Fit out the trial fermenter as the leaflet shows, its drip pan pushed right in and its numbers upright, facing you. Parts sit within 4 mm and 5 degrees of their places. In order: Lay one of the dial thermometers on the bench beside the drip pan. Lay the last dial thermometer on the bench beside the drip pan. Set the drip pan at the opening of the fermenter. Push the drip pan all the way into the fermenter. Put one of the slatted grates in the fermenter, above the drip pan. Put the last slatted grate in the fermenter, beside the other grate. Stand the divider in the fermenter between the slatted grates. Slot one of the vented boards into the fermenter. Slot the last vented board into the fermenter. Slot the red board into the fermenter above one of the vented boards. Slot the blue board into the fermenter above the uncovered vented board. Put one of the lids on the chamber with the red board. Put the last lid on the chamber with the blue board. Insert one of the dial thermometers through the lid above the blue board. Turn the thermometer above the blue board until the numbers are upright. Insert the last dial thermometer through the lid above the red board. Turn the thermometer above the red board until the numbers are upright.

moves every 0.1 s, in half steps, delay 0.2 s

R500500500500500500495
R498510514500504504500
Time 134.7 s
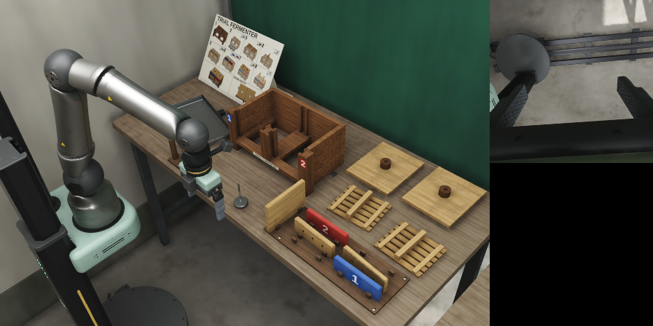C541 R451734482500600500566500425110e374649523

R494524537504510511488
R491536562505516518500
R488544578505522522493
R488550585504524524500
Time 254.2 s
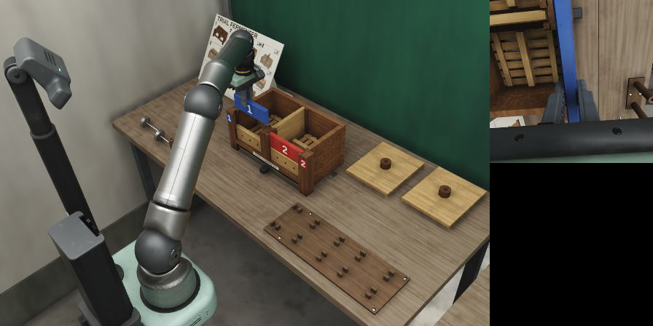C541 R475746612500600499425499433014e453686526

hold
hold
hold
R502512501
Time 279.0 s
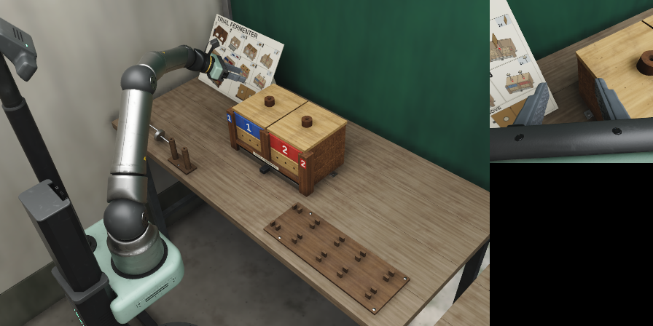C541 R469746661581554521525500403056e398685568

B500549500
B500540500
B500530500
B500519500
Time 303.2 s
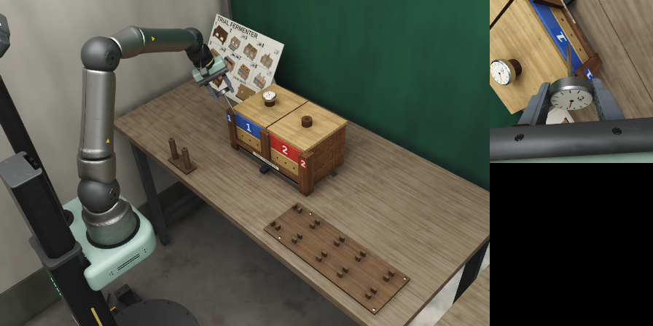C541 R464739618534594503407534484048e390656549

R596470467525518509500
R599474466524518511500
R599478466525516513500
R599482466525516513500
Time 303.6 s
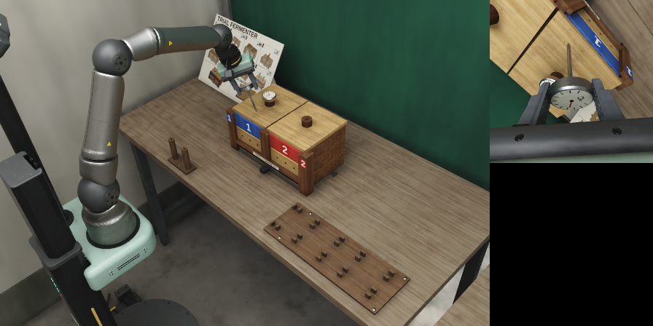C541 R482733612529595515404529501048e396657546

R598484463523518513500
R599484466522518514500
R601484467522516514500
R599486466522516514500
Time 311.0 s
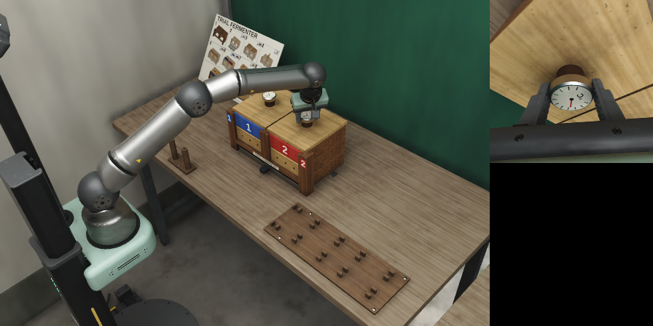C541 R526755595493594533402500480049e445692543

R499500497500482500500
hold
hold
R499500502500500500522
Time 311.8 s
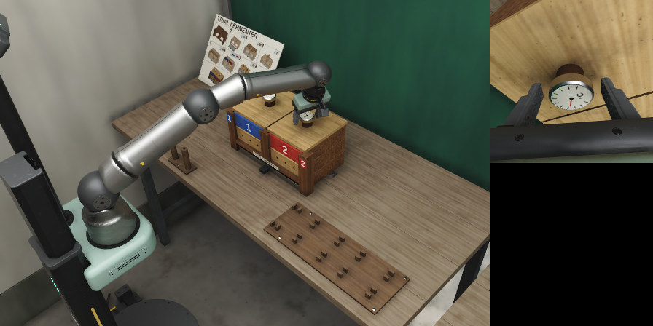C541 R526755595487594532407500463071e449698544

hold
R502476501
R499450497500500500506
R490432489
R477428479500500500514
R456442462
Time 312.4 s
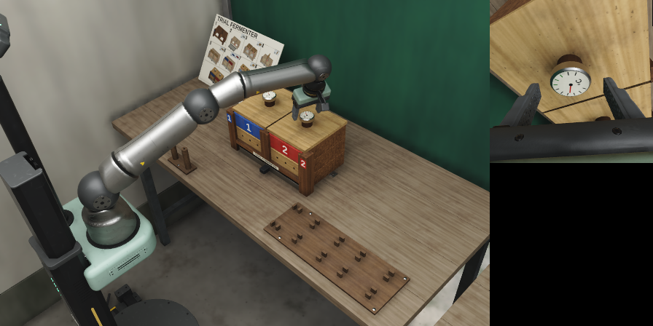C541 R525746594487594532407500463077e448696543

R440462449500500500514
R434470442
R438472443500500500506
R450478455
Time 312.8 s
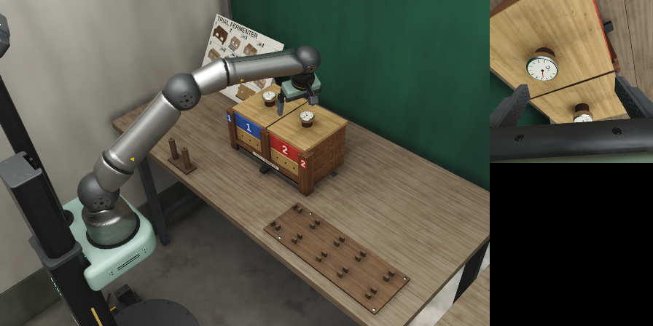C541 R515736586487594532407500463104e439681538

R466486469
R484494486
R495498496
hold
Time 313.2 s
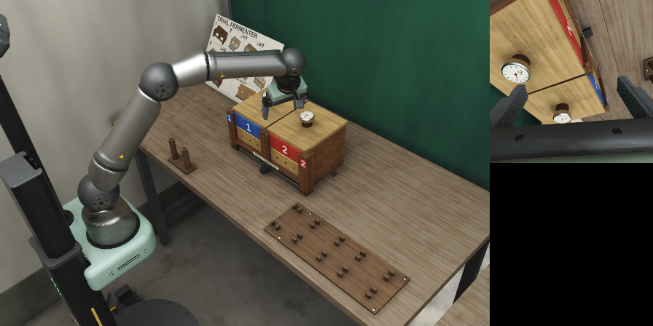C541 R506732577488594532407500463110e427668532

hold
hold
hold
hold
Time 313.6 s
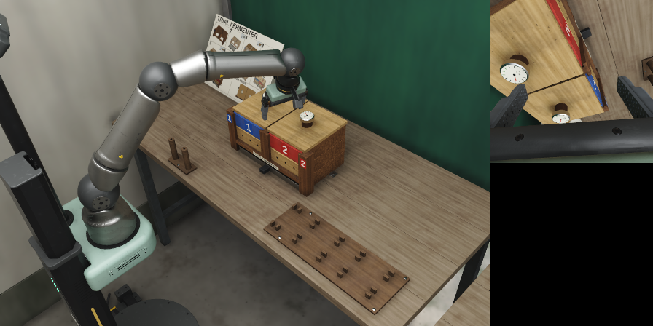C541 R505732577487594532407500463110e427668531

hold
hold
hold
hold
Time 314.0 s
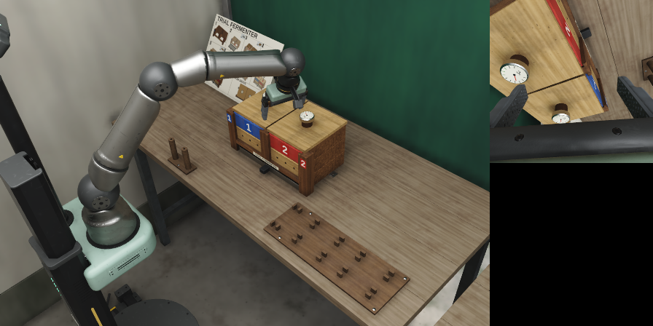C541 R505732577487594532407500463110e427668531

hold
hold
hold
hold
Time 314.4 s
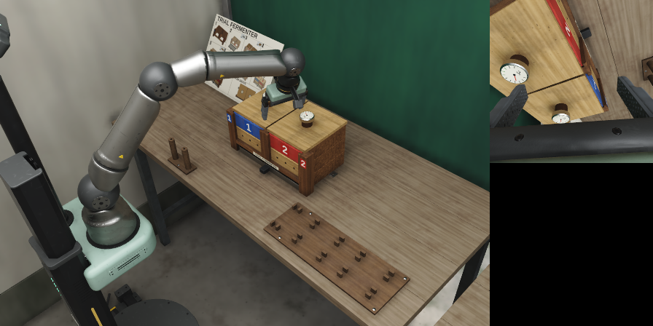C541 R505732577487594532407500463110e427668531

done
